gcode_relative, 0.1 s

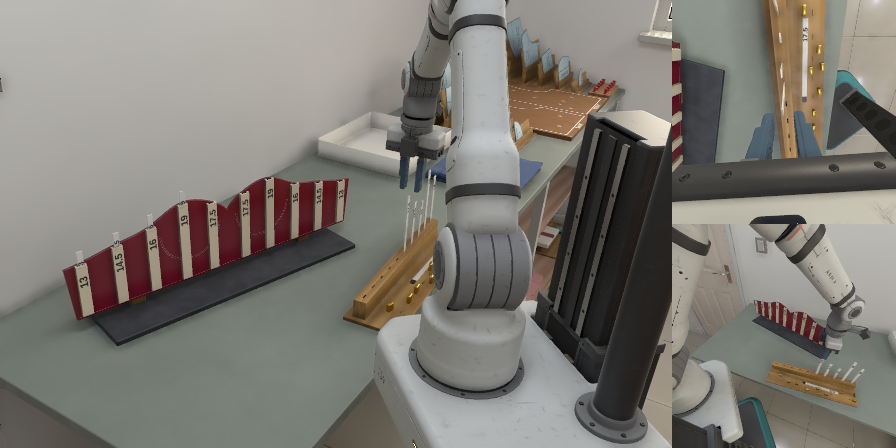R -41 -507 211, 1 0 -100, -74 67 -1, 22. Base. Camera 461 682 768, -25 -85 -46, -97 26 4

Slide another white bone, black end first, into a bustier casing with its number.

G91 G1 X-0.6 Y0.1 Z-8.9
